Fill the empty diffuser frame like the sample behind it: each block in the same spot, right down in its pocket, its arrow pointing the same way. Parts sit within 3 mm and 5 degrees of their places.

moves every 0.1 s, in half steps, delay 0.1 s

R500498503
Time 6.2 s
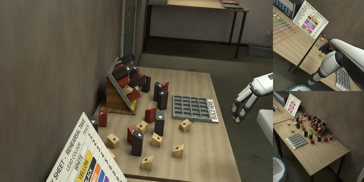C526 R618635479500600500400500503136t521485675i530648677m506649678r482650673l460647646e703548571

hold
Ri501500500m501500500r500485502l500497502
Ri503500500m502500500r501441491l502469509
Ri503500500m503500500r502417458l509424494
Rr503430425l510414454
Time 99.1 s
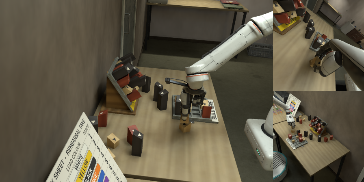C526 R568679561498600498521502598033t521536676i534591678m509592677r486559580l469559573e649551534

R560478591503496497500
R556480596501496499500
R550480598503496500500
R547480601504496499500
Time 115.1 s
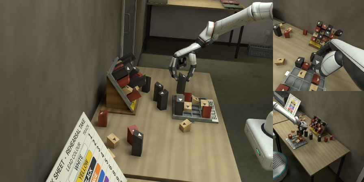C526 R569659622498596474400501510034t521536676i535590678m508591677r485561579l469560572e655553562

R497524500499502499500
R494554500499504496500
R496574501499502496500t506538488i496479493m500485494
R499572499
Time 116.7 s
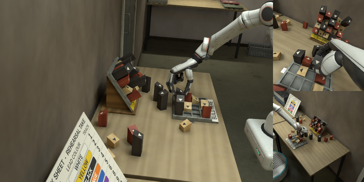C526 R568681622500596473401503511034t522536676i534591678m509591677r485561579l469560572e649558571

R501510499
R500512497
R500510497
hold
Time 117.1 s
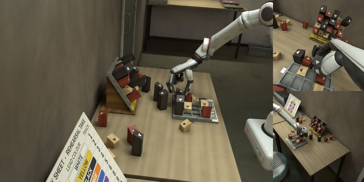C526 R568682622500596473401503511033t522536676i534590678m509591677r485561579l469560572e649559572

hold
R501502499t502521495i498488497m499492497
R503504497t500502500i500499500m500499500
R503504497t500499500i500501500m500501500
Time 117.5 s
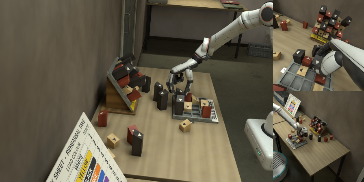C526 R568682622500596473401503511034t522535676i534591678m509591677r485561579l469560572e649559572

R504502496t500499500i500501500m500501500
R504500496t500499500i500502500m500502500
R504494499t500498500i500502500m500502500
R503474500t500493500i500511499m500509500r500499502l500499502
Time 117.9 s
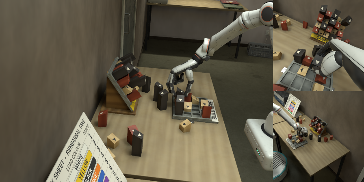C526 R569682622500596473401503511039t522533677i534593679m509593678r485561579l469560572e649559571

R501454499t500489500i500515499m500514500r500497509l501497508
R500436497i500514500m500513500r500499507l501498505
R495430491500502500500t500496500r500499504l501498508
R477444469501504499500r501497505l501499506
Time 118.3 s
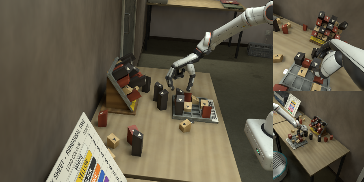C526 R569673622500596473401503511062t521523677i534607678m509607678r485559586l469557578e652556568

R454468444504506499500r500498507
R438486427504508499500
R431490417507510499500
R430496415508512500500l500500501
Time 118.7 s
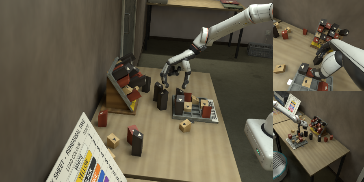C526 R558665610499597476402503517065t521523677i534610678m509609678r486557593l470556584e653553558

R430498415507512502500
R430502415507510502500
R430502415507510502500
R427504415507512502500
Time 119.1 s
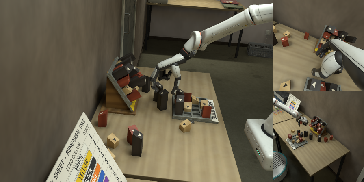C526 R543665592498598482403503525065t521523677i534610678m509609678r486557594l469556585e653551550

R428506417506512500500
R432508421506510500500
R438506427507508502500
R442506431507508502500
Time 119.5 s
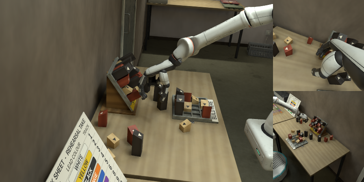C526 R528667575498599486406502533065t521523677i534610678m509609678r486557594l469556585e648551546

R443508430506510500500
R439510428506510500500
R436512425506510500500
R434516422506510500500
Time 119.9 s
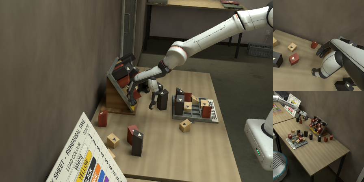C526 R515669559498600491408502540065t521523677i534610678m509609678r486557594l469556585e640554542

R434518422506510500500
R432520421506510500500
R432524421506512500500
R434528422507510499500
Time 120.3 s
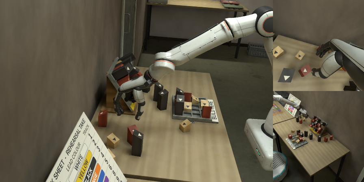C526 R502673544499600495411501546065t521523677i534610678m509609678r486557594l469556585e627560536

R438536430504510499500
R446542438504508499500
R467540462
R487528483501502501500
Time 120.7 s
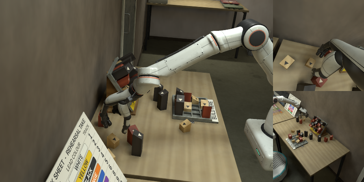C526 R489681528501600499415501553065t521523677i534610678m509609678r486557594l469556585e612571528

R497512497
R501502501500500503500
hold
hold
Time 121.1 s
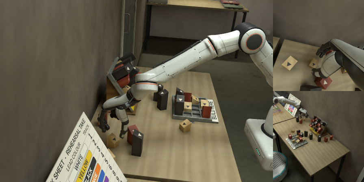C526 R487685526500600500415500553065t521523677i534610678m509609678r486557594l469556585e610574526

hold
hold
R501498501
R501500501t500504500i500495500m500497500
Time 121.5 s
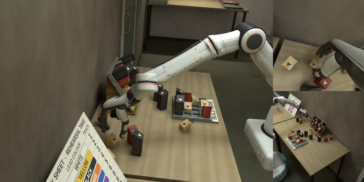C526 R487685526500600500415500553065t521523677i534610678m509609678r486557594l469556585e610574526

R501512504500498500500t500505500i500494500m500495500
R500524506500496500500t500505500i500494500
R501540504500496500500t500505500i500494500m500495500
R501546501t500504500i500494500m500495500
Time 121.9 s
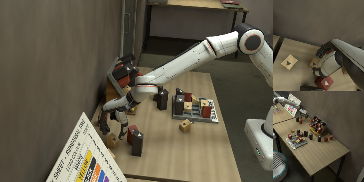C526 R486688526500600500415500552056t522527677i534604678m509605678r486557594l469556585e609575526

R501540501t500504500i500494500
R501522501t500504500i500493500m500495500
R503508503t500505500i500493500m500495501
Rt500505500i500493500
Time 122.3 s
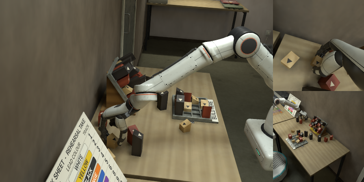C526 R486697526500600500414500551043t522533677i534595679m509599678r486557594l469556585e606578526

Rt499505500i500493500m500495500
Rt500500499i499498499m500494499
Ri499499499m500494499
Rt501510498i499493498m500497499l501500499
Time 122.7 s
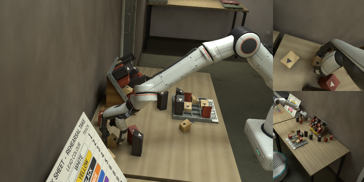C526 R486697527500600500414500551038t521533677i534591679m509593678r486557594l469556585e606578526

Rt502526495i499486497m499493497r500501496l501500497
Rt503539489i498481494m499487494r500500496l501501496
Rt504540487i497479493m499484493r500500496
Ri496478493m499483493r500500496l501501496
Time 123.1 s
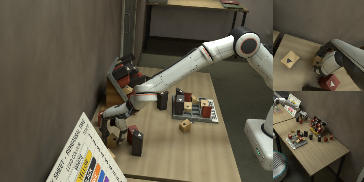C526 R486697527500600500414500551034t521536677i535590679m509592678r486557590l470557581e606578526

Rr500501496
R503498503r500501496l501501497
Rr500501496l500501497
hold
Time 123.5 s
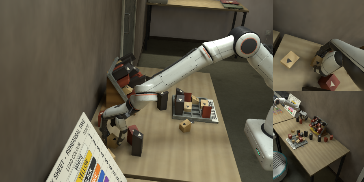C526 R486697527500600500414500551033t521537677i534590679m509592678r486558586l470558577e606578526

R501498501r500501496l500501497
hold
R501484501r500501497l500501497
R503464503r499502498
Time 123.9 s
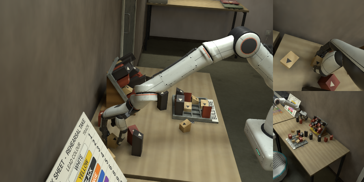C526 R486697527500600500414500551033t521537677i534590679m509592678r486559581l469559574e606578526

R507438513499498501500
R513418529500496500500
R519408547500496500500
R526416563500496500500
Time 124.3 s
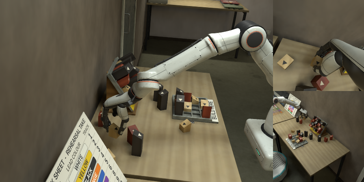C526 R487683531499600500413499550033t521537677i534590679m509592678r485560580l469560572e611573528

R531430575499494499500
R535440582499492499500
R539446586500492500500
R543454588500492500500
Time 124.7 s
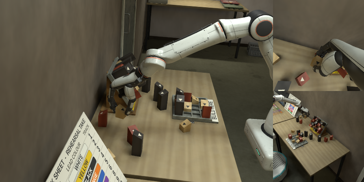C526 R494668547499600500411499545033t521537677i534590679m509592678r485560580l469560572e621564535

R548460590500494497500
R550466590500494497500
R553468590500492500500
R555470588500492500500
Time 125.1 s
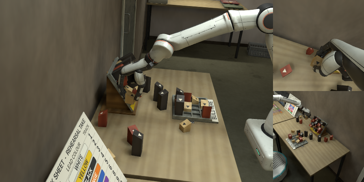C526 R502661564500600500409500541033t521537677i534590679m509592678r485560580l469560572e631558542

R558476586501492499500
R562480587501492499500
R565482585499492499500
R566484583499490499500
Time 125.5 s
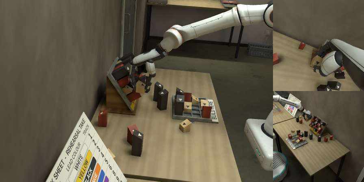C526 R516655586499600500406499535033t521537677i534590679m509592678r485560580l469560572e640554546

R569488580501490499500
R572492578501492499500
R575492578501492499500
R578496575500492497500
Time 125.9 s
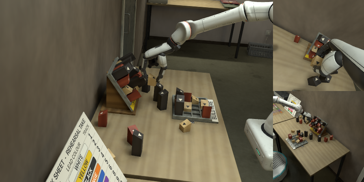C526 R530653604499600500404499528033t521537677i534590679m509592678r485560580l469560572e647552550

R578500572500492497500
R579504568500490500500
R584506567500490500500
R587508567500492497500
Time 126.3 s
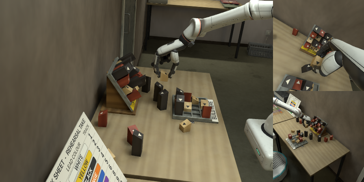C526 R547653620499600500402499521033t521537677i534590679m509592678r485560580l469560572e653551553

R585514563500492497500
R585520560500492497500
R584526556500492497500
R586532551500492497500
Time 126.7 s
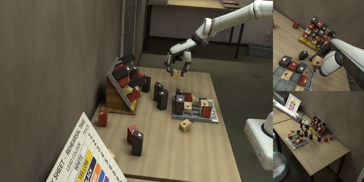C526 R565657634499600500401499515033t521537677i534590679m509592678r485560580l469560572e656552557

R580544546500492497500
R569554539501494499500
R546552526500496497500
R524542511
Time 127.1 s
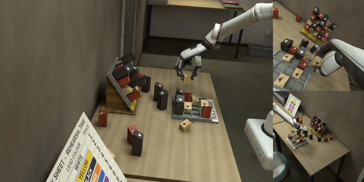C526 R581667644499600500401499510033t520537677i534590679m509592678r485560580l469560572e658553564

R507524502
R503508497501500499500
hold
R500498497
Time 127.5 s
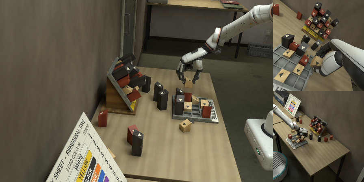C526 R583672645500600499400500510033t520537677i534590679m509592678r485560580l469560572e657555567

hold
hold
hold
hold
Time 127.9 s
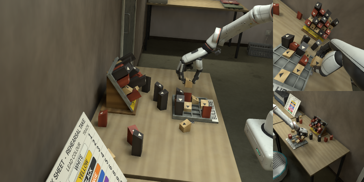C526 R583672645500600500400500510033t520537677i534590679m509592678r485560580l469560572e657555567

hold
R500498497
hold
hold
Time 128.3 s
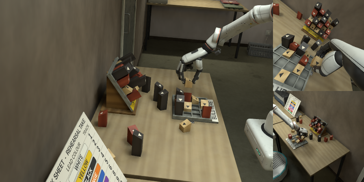C526 R583672645500600500400500510033t520537677i534590679m509592678r485560580l469560572e657555567

R500498497
R499502499497504500500
R496508498492510497500
R494526500490510495500
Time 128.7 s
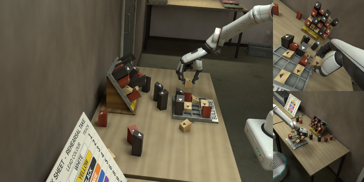C526 R583672644500600499401501511033t520537677i534590679m509592678r485560580l469560572e657555567

R497548500
R501564499
R501568499
R501554499
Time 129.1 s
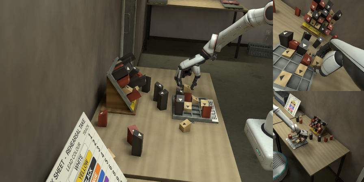C526 R582683644503600494401504515033t520537677i534590679m509592678r485560580l469560572e654558572

R501534499
R501516499
R500510497
R500506497500500500500
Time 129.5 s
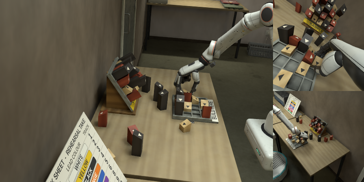C526 R582691644503600494401503515033t520537677i534590679m509592678r485560580l469560572e652560576

R501506499
R500506500
R500506500
R501506499
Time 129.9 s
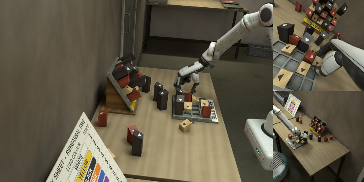C526 R582693644503600494401504515033t520536677i534590679m509592678r485560580l469560572e651561577

R501508499
R499508499
R500508500
R501508499
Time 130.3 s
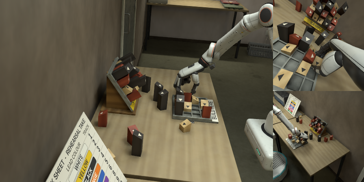C526 R582693644503600494401503515033t520536677i534590679m509592677r485560580l469560572e651561578

R501508499
hold
hold
R502510496
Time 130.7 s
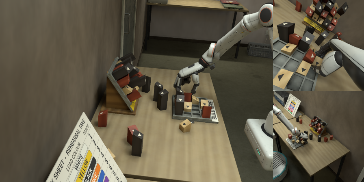C526 R582694644502600494401503515033t520536677i534590679m509591677r485560580l469560572e651561578

hold
hold
R501502499t503528492i498485495m500489496
R503504497t501508499i499495499m500497499
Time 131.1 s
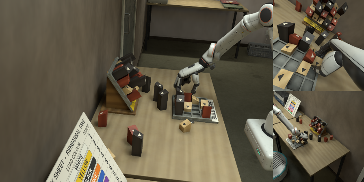C526 R582694644502600495401503515033t520536677i534590679m509591677r485560580l469560572e651561578

Rt500499500i500501500m500501500
R504504496t500499500i500502500
R504502496t500499500i500502500m500502500
R503494497t500498500i500502500m500502500
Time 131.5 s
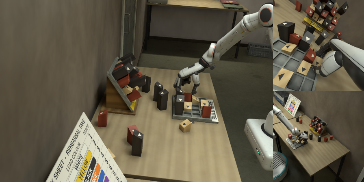C526 R583694644502600494401503515038t520533677i534592679m509593677r485560580l469560572e651561578

R503474497t500495500i499507500m500506500r500499502l500499502
R501452499t501492500i499515499m500513500r500499505l501497504
R490428504t501490499i499516499m500515500r500499505l501497508
R474416510500504500500t501494499i500510499m500509500r500498509l501499504
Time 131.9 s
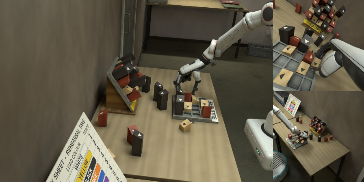C526 R583689644502600495401503515050t520529677i534600679m509600677r486559582l469558574e652559575

R447424522501508499500t500498500l500500502
R424442532503510500500r500499507l500500502
R408458539503510500500r500500503
R404466543504512502500r500500502l501500502
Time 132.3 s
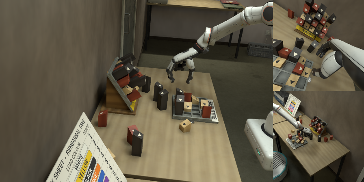C526 R570672650502600495402503521065t521523677i534610678m509610677r486557592l469557580e651558572

R401476543504514502500r500500501l501500502
R401482543506514503500l501500502
R399488544506514503500l500500502
R401494543506512503500l500499502
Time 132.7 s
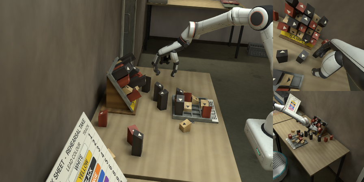C526 R548668659502600497405503530065t521523677i534610678m509610677r486557594l469557583e641565578

R402500542506512503500
R412506538506512503500l501499501
R438510527505508506500
R464514514504504504500
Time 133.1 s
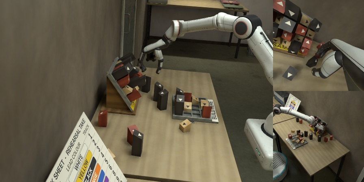C526 R528669668502600498408503539065t521523677i534610678m509610677r486557594l470555584e629578585

R487508507
R496502501503502503500
hold
R503498497
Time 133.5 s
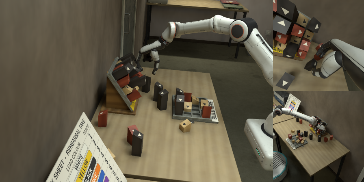C526 R525671669501600499408501540065t521523677i534610678m509610677r486557594l470555584e626581587

hold
hold
hold
hold
